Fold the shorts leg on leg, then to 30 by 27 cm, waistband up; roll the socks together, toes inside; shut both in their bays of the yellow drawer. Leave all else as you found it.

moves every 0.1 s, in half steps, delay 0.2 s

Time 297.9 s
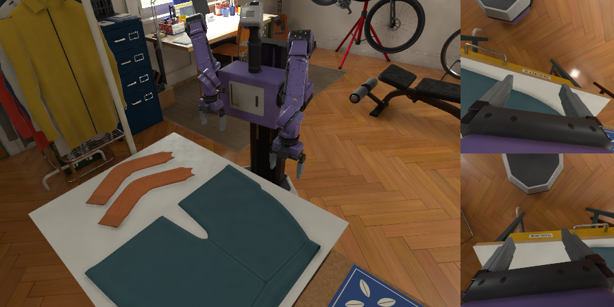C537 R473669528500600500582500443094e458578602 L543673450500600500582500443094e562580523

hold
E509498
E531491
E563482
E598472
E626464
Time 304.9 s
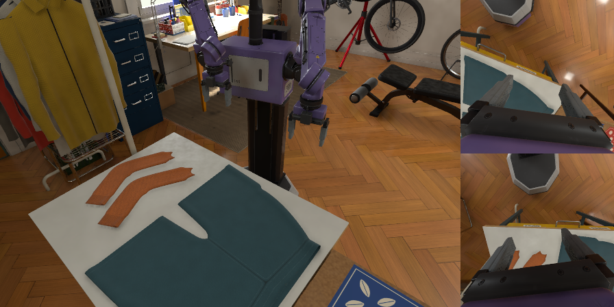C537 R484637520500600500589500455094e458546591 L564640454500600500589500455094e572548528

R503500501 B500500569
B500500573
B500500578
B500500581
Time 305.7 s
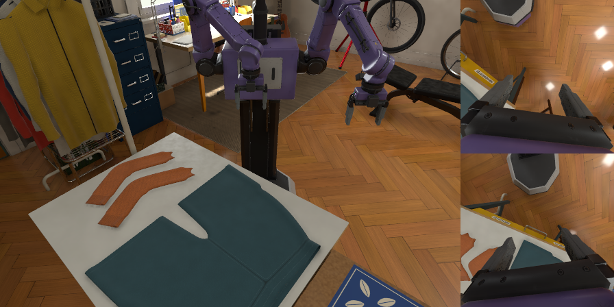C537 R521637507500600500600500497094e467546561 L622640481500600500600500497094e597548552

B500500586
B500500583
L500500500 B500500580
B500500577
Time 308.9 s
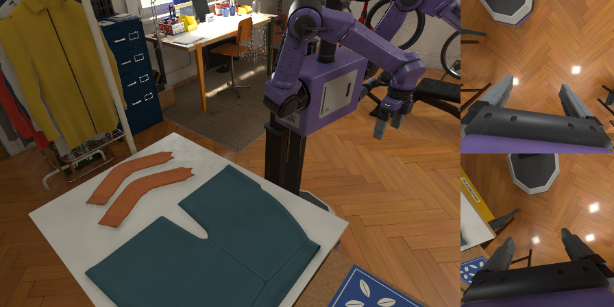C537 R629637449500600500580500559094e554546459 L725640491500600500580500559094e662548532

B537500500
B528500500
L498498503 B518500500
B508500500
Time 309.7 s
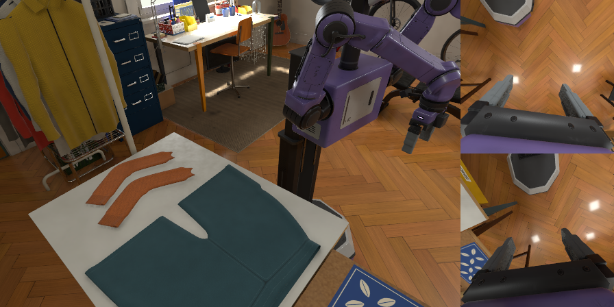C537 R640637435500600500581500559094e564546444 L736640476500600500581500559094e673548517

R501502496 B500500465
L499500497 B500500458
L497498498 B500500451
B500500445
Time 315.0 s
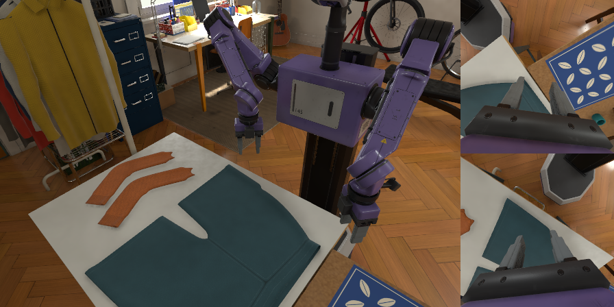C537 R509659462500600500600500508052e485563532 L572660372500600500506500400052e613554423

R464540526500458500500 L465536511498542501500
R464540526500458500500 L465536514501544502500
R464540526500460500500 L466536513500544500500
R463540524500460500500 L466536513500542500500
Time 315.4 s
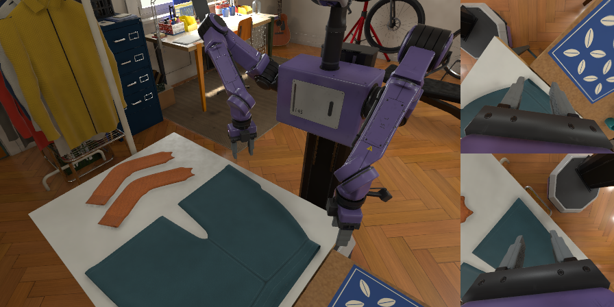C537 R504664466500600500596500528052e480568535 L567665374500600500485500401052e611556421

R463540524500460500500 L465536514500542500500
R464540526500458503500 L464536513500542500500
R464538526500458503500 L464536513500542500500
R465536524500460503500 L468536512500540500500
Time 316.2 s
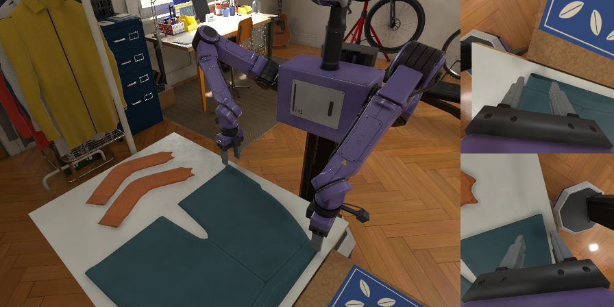C537 R493676473500600500574500567052e472580543 L556677378501600500443501418052e605564413

hold
L498502501
hold
hold
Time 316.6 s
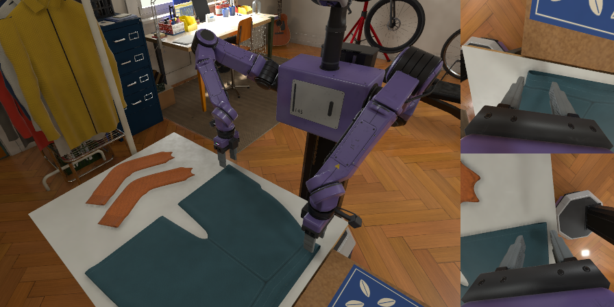C537 R490680475500600500566500575052e471583545 L553680379500600500434500425052e604566412

hold
R500506500 L500504500
R502512499 L501512502
R503522500 L500522503
R504528499 L501530504
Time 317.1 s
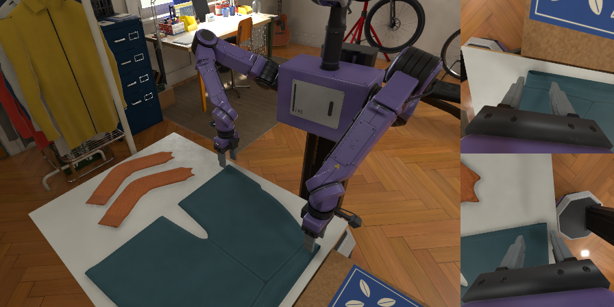C537 R490680475500600500566500575052e471583545 L553680379500600500434500425052e603566412

R504534499 L500534506
R504534499 L501536507
R504530499 L500530506
R502524499 L501526504
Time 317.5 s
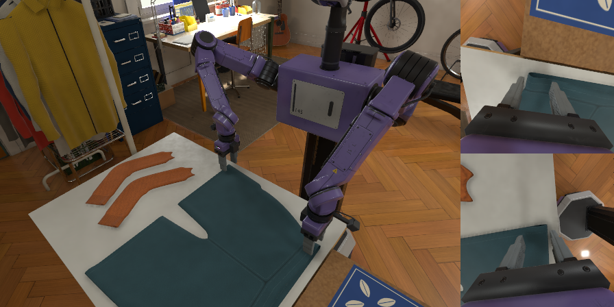C537 R490684475500600500566500575052e470584543 L553684379500600500434500425052e602568411

R502516499
hold
hold
hold
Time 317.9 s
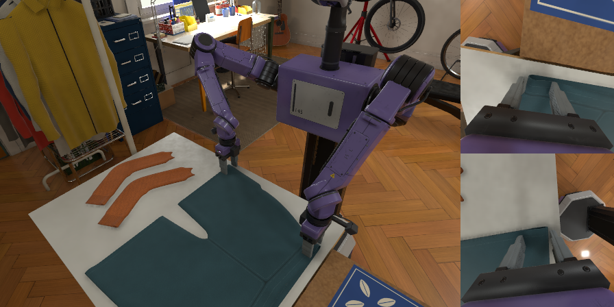C537 R491688475500600500566500575052e469585540 L553688380500600500434500425052e600570410

hold
L500502500
R501500502501500502500 L500504500
R501502502 L500506500
L500506500
R500502500500500500500 L500506500
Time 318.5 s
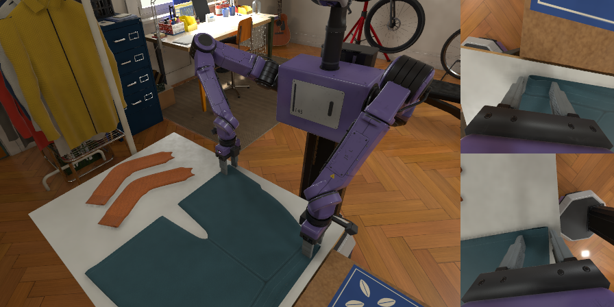C537 R491688475500600500566500575052e469585540 L553689380500600500434500425052e600570410

L500508500
hold
R500502500 L500506500502500499500
L500504500
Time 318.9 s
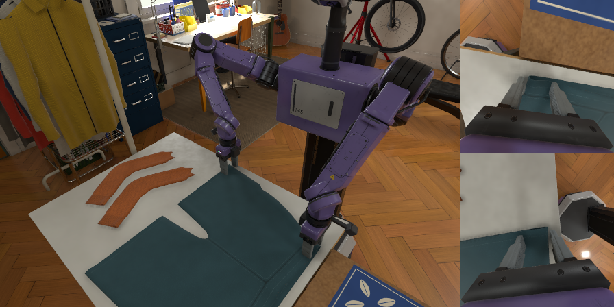C537 R491689475500600500566500575052e469585539 L553689380500600499434499425052e599570410

hold
R499502498 L500506500
hold
R499502498
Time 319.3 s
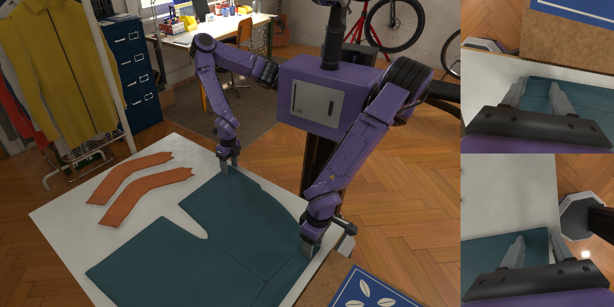C537 R491689475500600500566500575052e469585539 L553689380500600500434500425052e599570409

hold
hold
R500502500
hold
hold
R499502498
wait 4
R499504498
R500506500
hold
hold
hold
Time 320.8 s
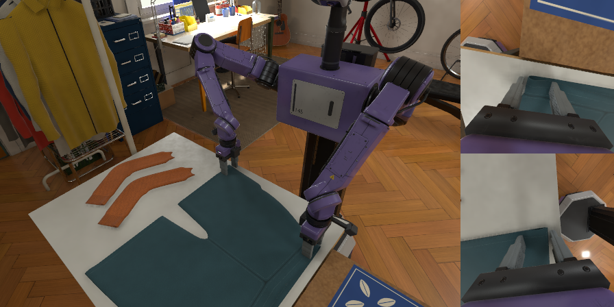C537 R491689475499600500566500575052e469585539 L553689380500600500434500425052e599571409

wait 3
R499506498
hold
hold
R500506500502500499496 L500504500502500499495
L500506500
R500504500
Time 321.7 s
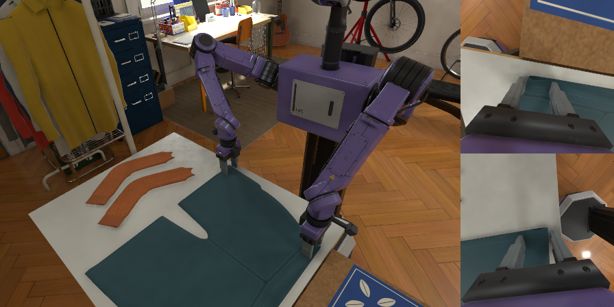C537 R491689475499600500566501575048e469585539 L553689380500600500434499425048e599571409

L501508502
R500504500502500499497
R500506500502500499509
hold
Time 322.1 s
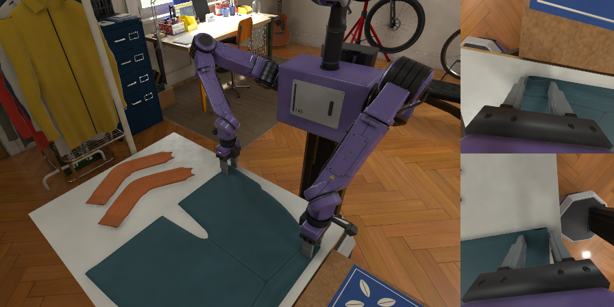C537 R491689475499600500566501575045e469585539 L553689380500600500434499425047e599571409

hold
R500504500
hold
hold
R500506500
hold
hold
R500504500
hold
hold
R500506500
hold
hold
R500504500
hold
L501510502
R500506500 L501508502
hold
hold
hold
R500504500
hold
hold
R500506500
hold
hold
R500504500
hold
L501510502
hold
R500506500 L501508502
hold
hold
R500504500
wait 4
R500506500
hold
hold
R500504500
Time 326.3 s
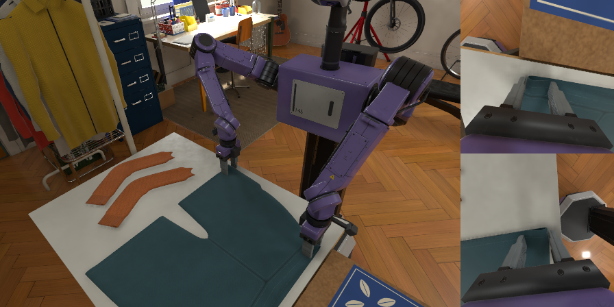C537 R491689475499600500566501575047e469585539 L553689380499600499434499425047e599570410

hold
R500504500502500499495 L501508502502502499494
R500506500
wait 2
R501504502502502499495 L501508502503500497495
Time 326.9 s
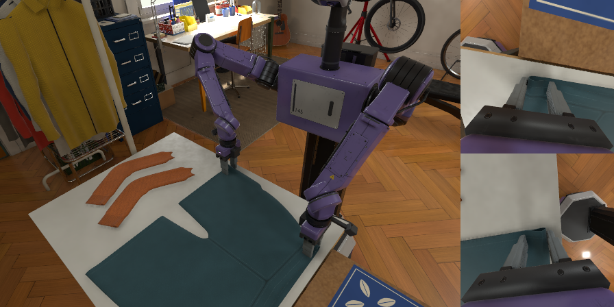C537 R491689475499600500566501575042e469585539 L553689380499600499434499425042e599570410

hold
R501506502502500499495 L501508502503500497495
hold
R501504502502500499495 L503510503502500499495
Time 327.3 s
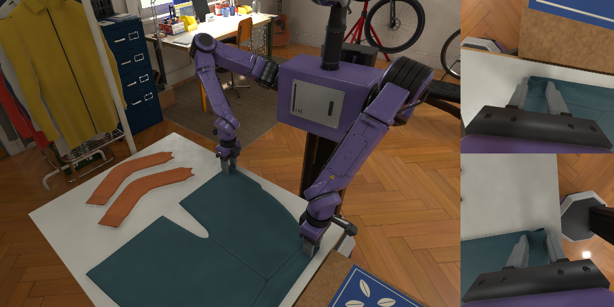C537 R491689475499600500566501575037e469585539 L553689380499600499434499425037e599571409

L503508503
R501506502502500499495 L503508503502500499494
hold
R501504502502500499495 L504508502503500497495
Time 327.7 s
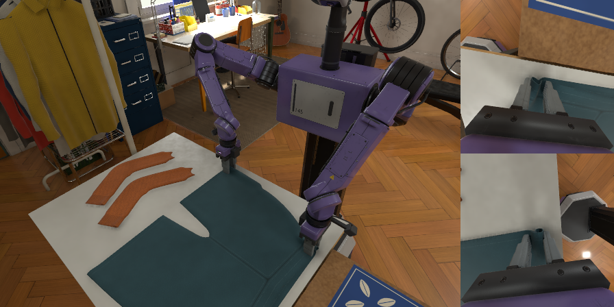C537 R491689475499600500566501575023e469585539 L553689380499600499434499425023e599571409

hold
R501506502502500499494 L504508502502500499495
hold
R501506502502500499495 L503510500502500499495
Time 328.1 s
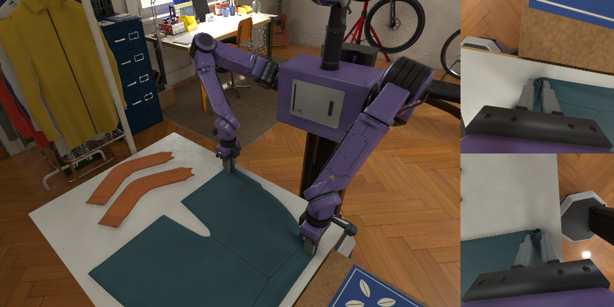C537 R491689475499600500566501575018e469585539 L553689380499600500434499425018e600571409

L503508500
R501504502502502499494 L503508500500500497497
hold
R500506500502500499494
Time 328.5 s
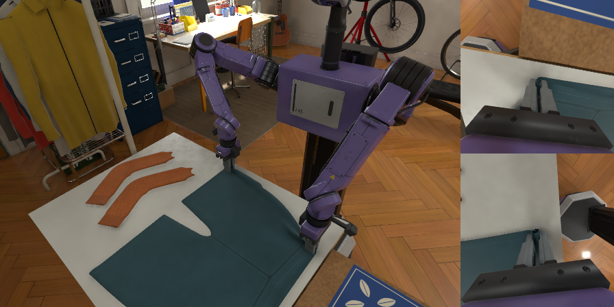C537 R491689475499600500566501575013e469584539 L553689380499600500434499425010e600571409

R500506500502500499494 L503508500502500499500
hold
hold
hold
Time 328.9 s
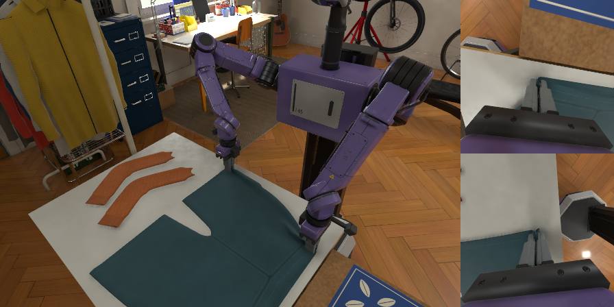C537 R491689475499600500566500575007e469584539 L553689380499600499434499425008e600570409

hold
hold
hold
R501504502
hold
hold
R500506500
hold
hold
hold
R501504502
hold
hold
R500506500
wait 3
R501504502
hold
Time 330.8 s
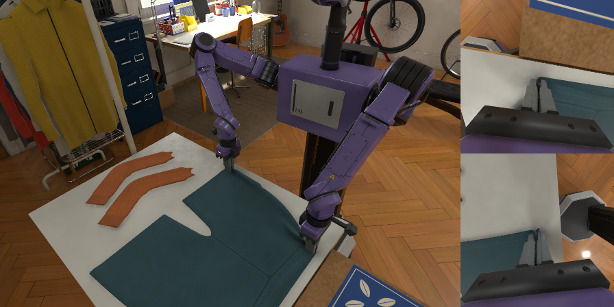C537 R491689475499600500567500575007e469584539 L553689380499600500434499425008e600571409

hold
R500506500
hold
hold
R501504502
hold
hold
hold
hold
R500506500
hold
hold
R501504502
hold
hold
hold
hold
hold
R500506500
hold
hold
R501504502
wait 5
R500506500
hold
hold
hold
R501496502 L503502500
R501486502 L501494502
R503470500 L501484502502500496500
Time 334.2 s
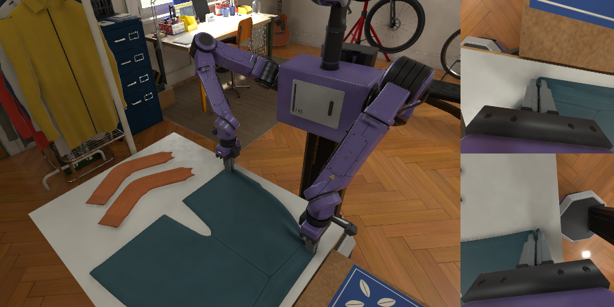C537 R491689475499600500566500575007e470584538 L553689380499600500434499425008e600571409

R503456500499498498500 L503474503
R503444500 L504468505
R504438502 L506468508
R504436505e513482534 L508470512
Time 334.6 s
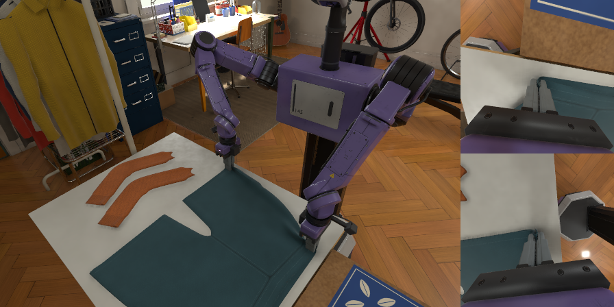C537 R491684475500600500566500575006e471582542 L553687380501600500434501425006e601569411

R505436506e513484534 L512474514
R506436508e514484535 L514476517
R508436509e516484534 L517478520
R509436511e517484533 L517478523
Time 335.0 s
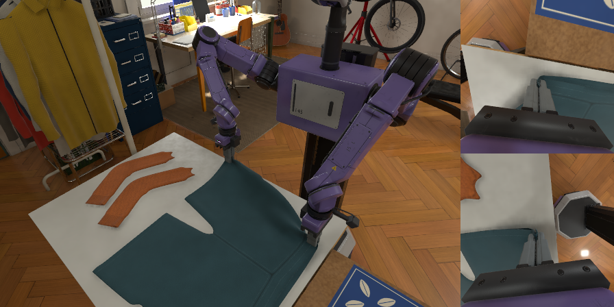C537 R491676475500600499566500575006e472580546 L554683382501600500434501425006e602566412

R509436511e517484533 L518476524
R509434511e518484530 L518472524
R509436511e518486530 L521470524
R510436512e512496532 L523466527
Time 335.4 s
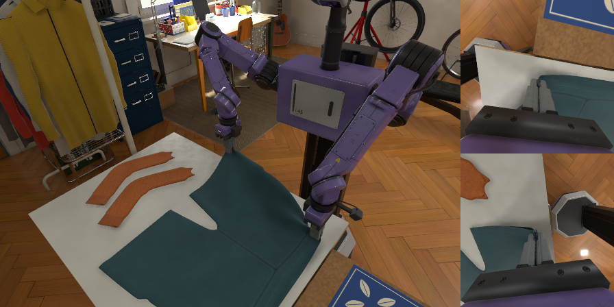C537 R493666476500600499566500575006e475577552 L557679385501600500434501425006e605563415

R512436514e506508532 L526464530
R513436515e500516531 L527462532
R513436515e498520528 L530462532
R511436517e497520524 L531460534
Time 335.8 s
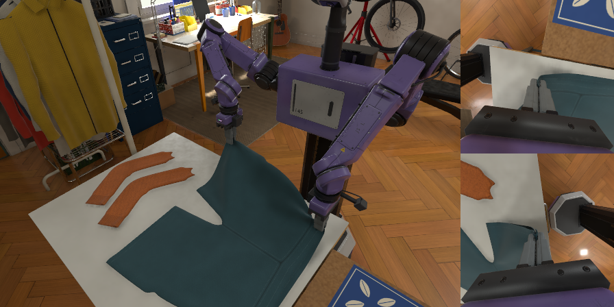C537 R494654478500600499566500575006e477577558 L561673390501600500434501425006e611557420

R513438515e497518521 L531460534
R513438515e497516518 L530458532
R513438515e498514513 L529458533
R513438515e498512510 L529456533
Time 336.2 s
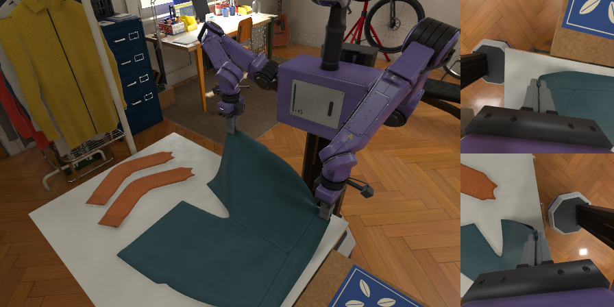C537 R496644481500600499566500575006e477580563 L565667395501600500434501425006e617552425

R512438514e499510508 L530456535
R512442514e500508506 L529456533e560486525
R512444514e500506506 L530456535502500499500e607516469
R513446515e500504503 L527456532e638546424
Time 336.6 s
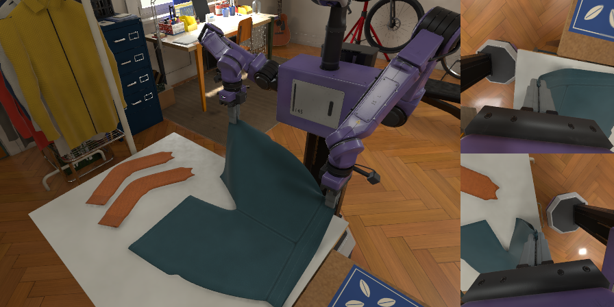C537 R498634483500600499566500575006e476582564 L570660400501600500434501425006e625548431

R513448512e498504501 L528458526e646572406
R512454511e499502498 L524460519e620576419
R508462509e499500498 L519466516e588566440
R505474509e499500498 L512476511e554546464
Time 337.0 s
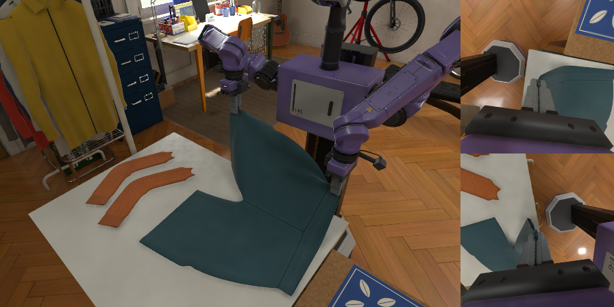C537 R500627485500600499566500575006e476582565 L574654405501600501433502425006e641553423

L506488508e527526482
Le510510494
L501498502500500500500
R500498500
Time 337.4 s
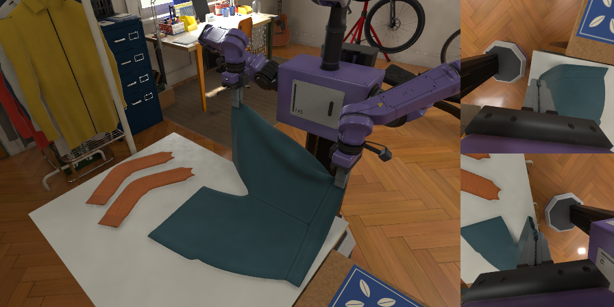C537 R501622486500600499566500575006e476583565 L576650407501600501434501425006e653562415

hold
hold
hold
hold
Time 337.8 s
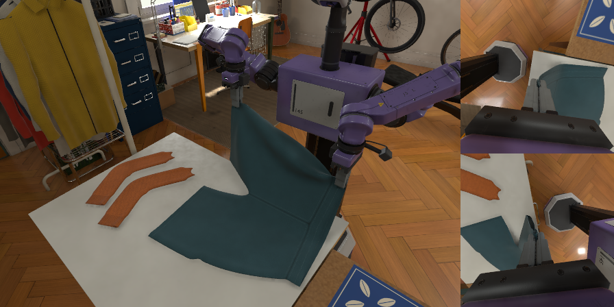C537 R501622486500600500566500575006e476583565 L576649407501600501434501425006e653562415

hold
hold
hold
hold
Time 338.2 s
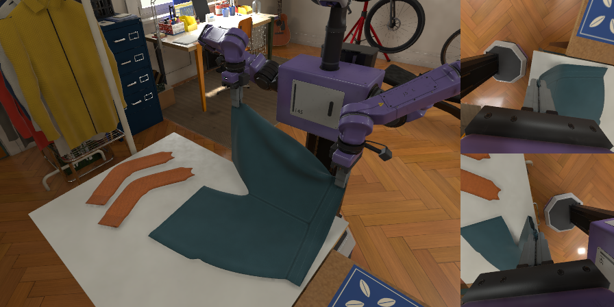C537 R501622486500600500566500575006e476583565 L576649407501600501434501425006e653562415

hold
hold
hold
hold
